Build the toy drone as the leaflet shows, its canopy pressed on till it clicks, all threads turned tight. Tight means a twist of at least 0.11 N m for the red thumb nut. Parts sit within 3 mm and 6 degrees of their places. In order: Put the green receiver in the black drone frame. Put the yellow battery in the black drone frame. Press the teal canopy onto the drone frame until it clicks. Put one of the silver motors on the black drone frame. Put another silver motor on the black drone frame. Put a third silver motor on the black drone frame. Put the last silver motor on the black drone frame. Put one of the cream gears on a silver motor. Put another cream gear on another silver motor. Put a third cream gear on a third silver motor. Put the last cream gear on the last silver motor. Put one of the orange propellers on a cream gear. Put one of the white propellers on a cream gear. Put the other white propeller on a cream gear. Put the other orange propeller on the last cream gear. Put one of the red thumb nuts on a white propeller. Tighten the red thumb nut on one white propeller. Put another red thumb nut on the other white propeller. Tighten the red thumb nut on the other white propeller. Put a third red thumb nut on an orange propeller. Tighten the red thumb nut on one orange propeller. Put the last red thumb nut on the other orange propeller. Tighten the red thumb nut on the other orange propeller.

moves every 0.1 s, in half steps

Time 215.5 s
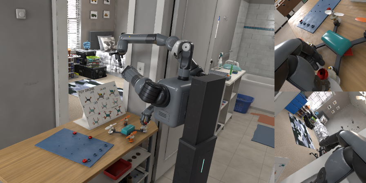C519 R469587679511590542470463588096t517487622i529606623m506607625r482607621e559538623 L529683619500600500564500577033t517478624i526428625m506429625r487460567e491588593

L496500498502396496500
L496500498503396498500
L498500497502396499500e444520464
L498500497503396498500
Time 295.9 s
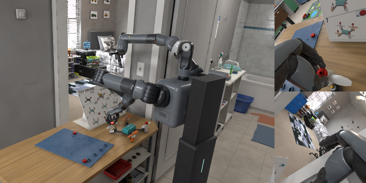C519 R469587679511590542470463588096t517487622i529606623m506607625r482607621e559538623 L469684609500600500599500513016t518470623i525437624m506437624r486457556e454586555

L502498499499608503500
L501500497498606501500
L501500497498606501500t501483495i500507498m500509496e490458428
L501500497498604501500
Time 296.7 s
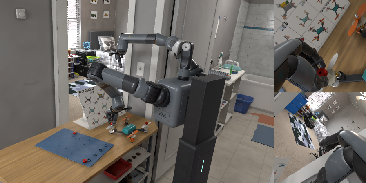C519 R469587679511590542470463588096t517487622i529606623m506607625r482607621e559538623 L470684609499600500547500412016t517470623i525437624m506437624r486457556e452572533

hold
hold
L498500501500496500500t500488496i500506498m500508497
L498500501500492500500t500496499i500502499m500503499
L500500500500480500500t500501500i500499500m500499500
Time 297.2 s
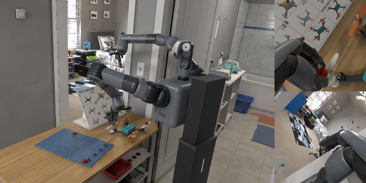C519 R469587679511590542470463588096t517487622i529606623m506607625r482607621e559538623 L470684609500600500550500413017t517471623i525437624m506437624r486457556e452572533

L500500500502468499500i500498500m500498500
L500500500502456499500t500501500i500498500m500498500
L501500502501442497500t500502500i500497500m500498500e501514539
L499498503501420497500t500505500i501495500m500494500r500501502
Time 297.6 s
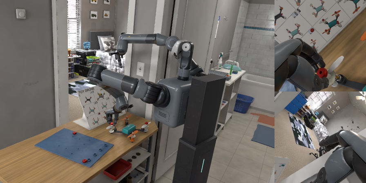C519 R469587679511590542470463588096t517487622i529606623m506607625r482607621e559538623 L470684609501600500576500435022t517473623i525434624m506434625r486457556e451576538

L499500503502398499500t500505500r500501505
L501500502502388499500i500497501r500500506
L501500502502386499500i500498501r500501505e518544574
L501500502502386499500r500501505
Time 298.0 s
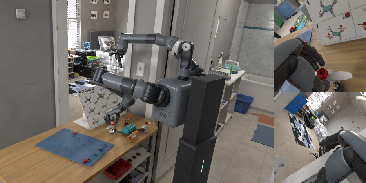C519 R469587679511590542470463588096t517487622i529606623m506607625r482607621e559537623 L469684609500600501599500510032t517477623i526429625m506429625r487458562e454584553

L501500502502386499500t500501501r500501504
L502502499501386497500
L500500500501386497500
L500500500502388499500r500500501
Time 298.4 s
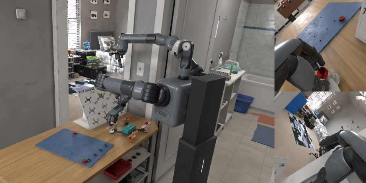C519 R469587679511590542470463588096t517487622i529606623m506607625r482607621e559537623 L469684609500600500555500583033t516478624i526429625m506429625r487459566e456595560

L500502500502388499500
L500502500503388498500
L499500498503388498500
L499500498503386498500
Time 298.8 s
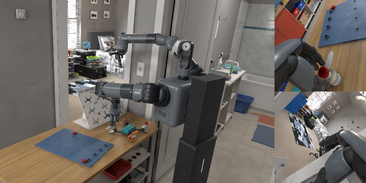C519 R469587679511590542470463588096t517487622i529606623m506607625r482607621e559537623 L470684610500600500473500596033t517478624i526429625m506429625r487459567e456604557

L501502497503386498500e480520446
L502502499503388498500
L500500500504388500500
L500500500504386500500
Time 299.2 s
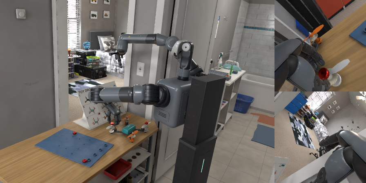C519 R469587679511590542470463588096t517487622i529606623m506607625r482607621e559538623 L470684610500600499409500541033t517478624i526429625m506429625r487459567e452608544

L502500499504386500500
L502500499504386500500
L502498499504390500500
L503498501506412498500
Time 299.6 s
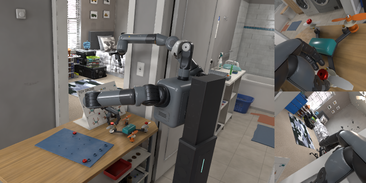C519 R469587679511590542470463588096t517487622i529606623m506607625r482607621e559538623 L470684609500600498409499458033t517478624i526429625m506429625r487459567e449607523

L503498501506438498500
L503498501503466501500
hold
hold
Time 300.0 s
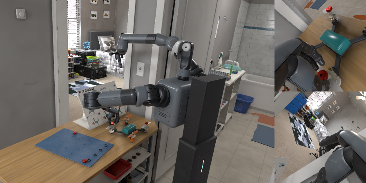C519 R469587679511590542470463588096t517487622i529606623m506607625r482607621e559538623 L471683610500600499426500432033t517478624i526429625m506429625r487459567e450605516

hold
L496500498t500496500i500504500m500503500
L495500496t500494500i499506500m500505500
L496500498500502500500t500494500i499506500m500505500
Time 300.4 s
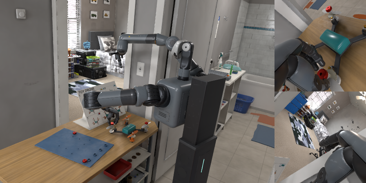C519 R469587679511590542470463588096t517487622i529606623m506607625r482607621e559538623 L470683609500600500426500433027t517475624i525432625m506431625r487459567e450605515

Lt500495500i499505500m500505500
L500500500500502500500t500496499i500503499m500501499
Lt501487496i500506498m500505498r500500498
L501500502500502500500t501486496i500506498r500500497
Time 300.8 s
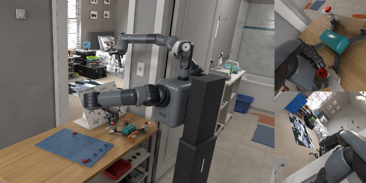C519 R469587679511590542470463588096t517487622i529606623m506607625r482607621e559538623 L470683609500600500425500434020t517472624i525436625m506435624r487459567e450605515

L501500502500506500500t502486496i499507498m500505498
L503498501500524500500t502483494i499508497m500506497r500500497
L503498501500548500500t502481494i499509497m500507497r500500497
L500500500498574501500t502480493i499510497m500508497
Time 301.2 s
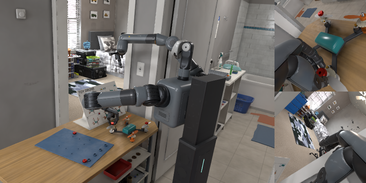C519 R469587679511590542470463588096t517487622i529606623m506607625r482607621e559538623 L470684609500600500414500449017t517470623i525437624m506436623r487459562e450607519

L498500501497596502500t502477491i499512496m500510496r500500497
L498498501497606502500
L498498501497608502500t502477492i499513496m500511496r500499497
L500498500497608502500e515490595
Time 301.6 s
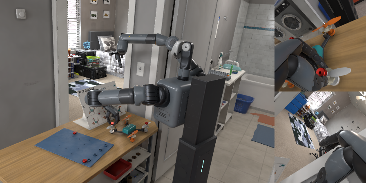C519 R469587679511590542470463588096t517487622i529606623m506607625r482607621e559538623 L469684609500600501403500523016t517469623i525437624m506436623r487459559e451609538

L500498500497610502500
L500498500497610502500t502479493i499511497m500510497r500499498
L500498500498608504500t502481494i499510497m500508497
L498498501498608504500t502483494i499509497r500499499
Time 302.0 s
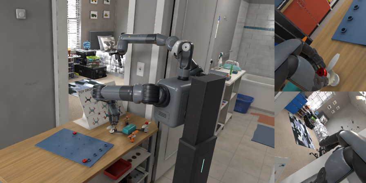C519 R469587679511590542470463588096t517487622i529606623m506607625r482607621e559538623 L469684609501600501451500587016t517470623i525437624m506436624r486458557e455606554

L497498499498608504500t501485496i499508498m500506498
L497498499498608504500t501487496i499507498
L500498500498608504500m500505498
L500498500498606504500t501487496i500506498
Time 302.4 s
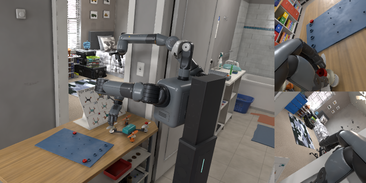C519 R469587679511590542470463588096t517487622i529606623m506607625r482607621e559538623 L469684609500600501522499598017t517470623i525437625m506436624r486457557e456599559

L499498498497606502500t501488497
L499498498497606502500t501487496
L500496500498606501500t501485496i499507498m500506498
L500496500498606501500
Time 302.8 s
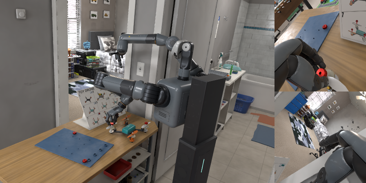C519 R469587679511590542470463588096t517487622i529606623m506607625r482607621e559538623 L469684609500600500591500542017t517471623i525437624m506436624r486457557e454589556

L499498498499606503500t502484495
L501498497499606503500m500507497e487452442
L501498497497608502500t501485496
L501498497497608502500
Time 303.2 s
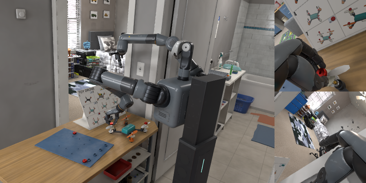C519 R469587679511590542470463588096t517487622i529606623m506607625r482607621e559538623 L469684609500600500592500461017t517470623i525437625m506436624r486457557e452580543

L501498497498602501500
L499498498500582500500e500470443
L500498500500560500500t501487496m500506497
L498498501500532500500
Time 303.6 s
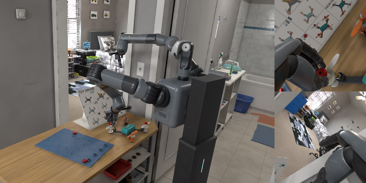C519 R469587679511590542470463588096t517487622i529606623m506607625r482607621e559538623 L469684608500600500551500414017t517470623i525437625m506436624r486457557e451573532

Lt500488497i500507498m500506498
hold
hold
hold
hold
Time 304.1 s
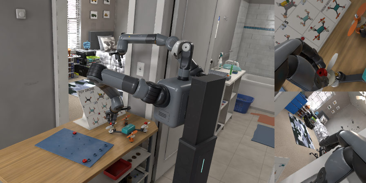C519 R469587679511590542470463588096t517487622i529606623m506607625r482607621e559538623 L469684608500600500548500412017t517470623i525437625m506436624r486457557e451573531

L500500500500498500500t500494499i500503499m500503499
L500500500500492500500t500499500i500500501m500501500
L500498500500480500500t500501500i500499500m500499500
L500500500502470499500t500501500i500498500m500498500
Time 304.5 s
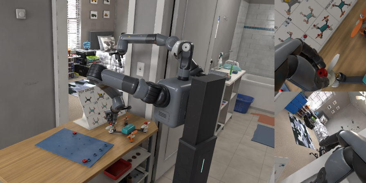C519 R469587679511590542470463588096t517487622i529606623m506607625r482607621e559538623 L469684609500600500557500418020t517472624i525436625m506435624r486457557e451574532

L502500499502464499500t500502499i500498499m500498499
L503500501500460500500t500502500i500497500m500497500
L501502502500448500500t500506500i501494500m500494500r500501504
L499500503502436499500t500505500r500501505e504516552
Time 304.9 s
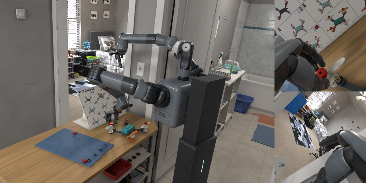C519 R469587679511590542470463588096t517487622i529606623m506607625r482607621e559538623 L469685608500600500582500443029t517476624i526431625m506430624r487458559e451578537

L500500500502442499500m500497500r500501505
L500500500500458500500r500501505
L502502499500478500500r500501505
L500500500r500501504
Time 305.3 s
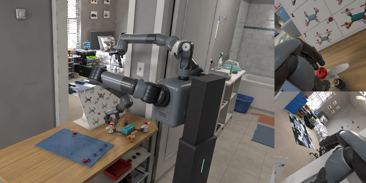C519 R469587679511590542470463588096t517487622i529606623m506607625r482607621e559538623 L469685608500600500594500467033t517478623i526428625m506428624r487459565e452580544

hold
hold
L500500500t500498500i500504500m500502500
L497500499500502500500t500492500i499509499m500508500
Lt500489500i499511499m500511500
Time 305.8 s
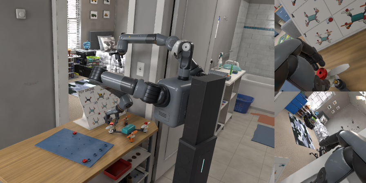C519 R469587679511590542470463588096t517487622i529606623m506607625r482607621e559538623 L469685609500600500594500466027t517476623i525432625m506431624r487460566e452580544

L500500500500502500500t500491498i500505499m500504499r500500499
L500500500t502477492i499510497m500508496r500500497
L500500500500502500500t505463483i499518493m500514492
Lt505462481i498520492m500517492r500500497
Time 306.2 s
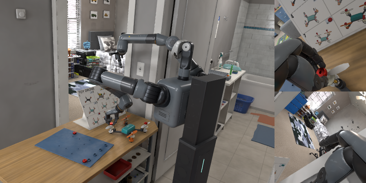C519 R469587679511590542470463588096t517487622i529606623m506607625r482607621e559538623 L469685609500600500594500465016t517469623i525436624m506436623r487460564e452580544

L500498500498502501500t506462481i498522491m500518492r500500497
L500498500498510501500i498523491m500519492
L500498500500518500500m500519491r500500497
L501498497500526500500m500518491r500500497
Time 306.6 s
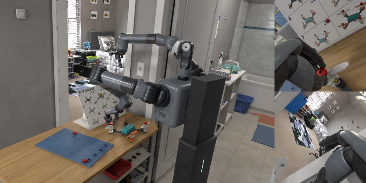C519 R469587679511590542470463588096t517487622i529606623m506607625r482607621e559538623 L468685609500600500591500458015t517468623i525437624m506437624r487460561e451579543

L501498497500534500500t505464482i498522491m500517492
L502500499500536500500t504465484i498521492m500516493r500499498
L500500500498536501500t503467485m500515493r500499498
L502498499498538501500t502468485i498520492
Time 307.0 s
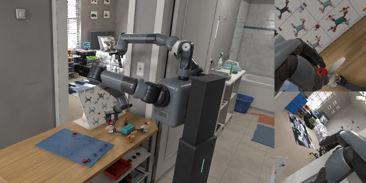C519 R469587679511590542470463588096t517487622i529606623m506607625r482607621e559538623 L468685608500600500577500436015t519468623i525436624m506438624r487459558e451577537

L502500499500538500500t501469486m500514494r500499499
L502500499500538500500i498520493m500513494
L502498499498536501500t500470487r500499499
L502500499498528501500
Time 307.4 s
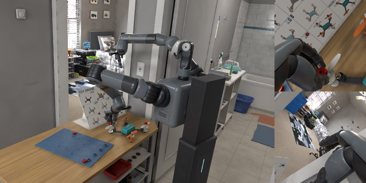C519 R469587679511590542470463588096t517487622i529606623m506607625r482607621e559538623 L469685608500600500556500417015t519468623i525436625m506437624r487458557e451574532

L500500500500522500500
Lt499471487i498520492
hold
L502500499500502500500t497472488
Lt497471487
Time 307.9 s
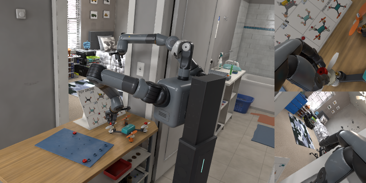C519 R469587679511590542470463588096t517487622i529606623m506607625r482607621e559538623 L469685609500600500548500412015t521468623i525436625m506438624r486458556e451574530

Lt498477492i499515495m500510496
L503498501500498500500t499492498i500505499m500503499
L503498501500494500500t500501500i500499500m500499500
L503500501500484500500t500501500i500499500m500499500
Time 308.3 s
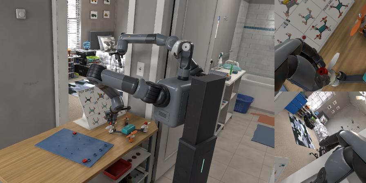C519 R469587679511590542470463588096t517487622i529606623m506607625r482607621e559538623 L469685609500600500552500415018t521470623i525434625m506436624r486458556e451574531

L503500501500472500500t500502500i500499500m500498500
L503500501500466500500t500502500i500498500m500498500
L501500502502466499500t499506500i500495500m500495500r500501502
L501500502502466499500t498507500i501494499m500493499r500501505e502506525
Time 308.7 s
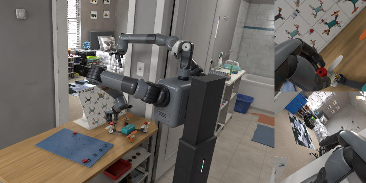C519 R469587679511590542470463588096t517487622i529606623m506607625r482607621e559538623 L469685609500600501572500430026t521474623i526430625m506432624r487458557e451577534

L500500500500468500500t497505501i500497500m500493500r500503506
L500500500500482500500i500499500m500497501r500502506
Lt498501500m500500501r500501505
Lr500499504
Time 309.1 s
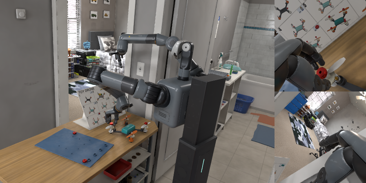C519 R469587679511590542470463588096t517487622i529606623m506607625r482607621e559538623 L469685609500600501579500439033t518478624i526428625m506428625r487460565e451578538

hold
Lt499497500i500504500m500503500r500500502
L499498503t499491500i499509500m500509500r500500501
L498498504i499509500m500509500
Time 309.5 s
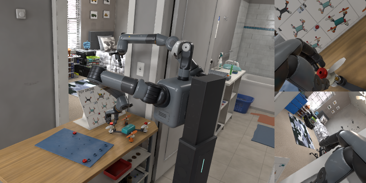C519 R469587679511590542470463588096t517487622i529606623m506607625r482607621e559538623 L469684609500600500579500439022t517473624i525434625m506433625r487460567e451577538

Lt501490498i500506498m500506498r500500499
L498500501500502500500t503476492i499512496m500510495r500500497
Lt505462482i499518492m500517491
L500500500500502500500t505461480i498520492m500518491r500500497
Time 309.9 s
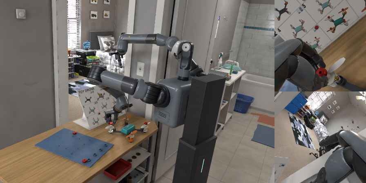C519 R469587679511590542470463588096t517487622i529606623m506607625r482607621e559538623 L469685609500600500578500438015t517468623i525436624m506436624r487460564e451577538

Lt505461480i498522492m500520491r500500497
L500498500500502500500r500500497
L500498500498508501500r500500497
L499500498498516501500t505464482i498521492m500519491r500500497
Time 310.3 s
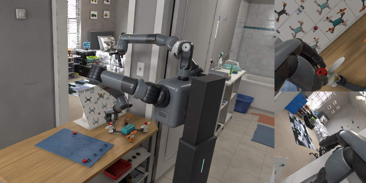C519 R469587679511590542470463588096t517487622i529606623m506607625r482607621e559538623 L469685609500600500575500434015t517468623i525437625m506437624r487460560e451577537

L499500498500526500500t504466484i498519492m500517492
L501500497500532500500t504469486i499518493m500515493r500499498
L502500499500534500500t502471488i499517494m500514494r500499498
L502500499498534501500t501472488m500513494
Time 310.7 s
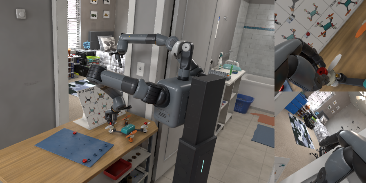C519 R469587679511590542470463588096t517487622i529606623m506607625r482607621e559538623 L468685609500600500558500419015t520468623i525436625m506438624r487459558e451575533

L502500499498528501500t499473489i499517494r500499499
L502500499500520500500
Lt497472488r500499499
L502500499500504500500t497471487i499519493m500513494
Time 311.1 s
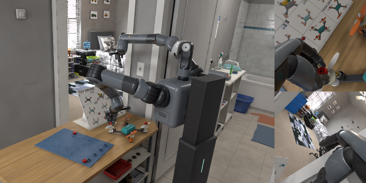C519 R469587679511590542470463588096t517487622i529606623m506607625r482607621e559538623 L468685609500600501548501413015t521468623i525435625m506438624r486458556e451574531

hold
Lt497470487
Lt498477491i499515495m500510496
L503500501500492500500t499492498i500505499m500504499
L503500501499482498500t500501500i500499500m500499500
L503500501499478498500t500501500i500499500m500499500
